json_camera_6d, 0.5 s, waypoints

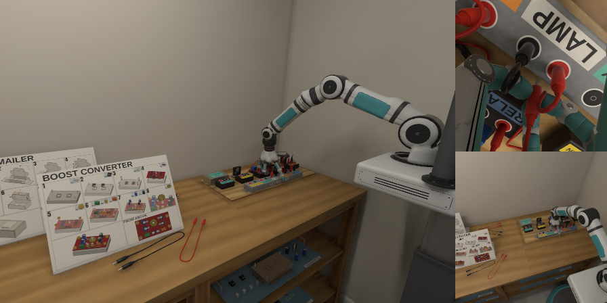R 241 125 1450, 6 91 41, -94 19 -28, 10, tips 0 -12 132, 102 -33 138, 7 11 132, -8 10 131, -102 -34 137. Base. Camera 570, 4 -96 -28
{"arm": {"position": [0.241, 0.125, 1.450], "rotation": [0.332, 0.374, -0.866, -0.942, 0.186, -0.281], "gripper": 0.010, "thumb": [0.000, -0.012, 0.132], "index": [0.102, -0.033, 0.138], "middle": [0.007, 0.011, 0.132], "ring": [-0.008, 0.010, 0.131], "little": [-0.102, -0.034, 0.137]}, "base": [0.000, 0.000, 0.000]}

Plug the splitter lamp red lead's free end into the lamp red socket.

{"arm": {"position": [0.248, 0.052, 1.441], "rotation": [0.418, 0.360, -0.834, -0.908, 0.198, -0.369], "gripper": 0.007, "thumb": [0.000, -0.011, 0.131], "index": [0.102, -0.034, 0.138], "middle": [0.007, 0.009, 0.131], "ring": [-0.007, 0.010, 0.131], "little": [-0.102, -0.033, 0.138]}, "base": [0.000, 0.000, 0.000]}
